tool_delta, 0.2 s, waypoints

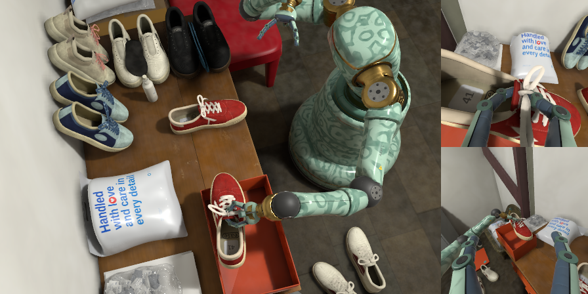R 107 819 667, -31 14 -94, -94 10 33, 83, tips 0 -50 96, 0 49 97. L -32 1026 250, -83 56 -4, -16 -17 97, 7, tips 0 16 95, 0 -2 95. Camera 1250, -5 91 41, 100 5 0

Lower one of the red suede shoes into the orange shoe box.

R500500499500500500500 L501453481515504489493t500470479i500534462
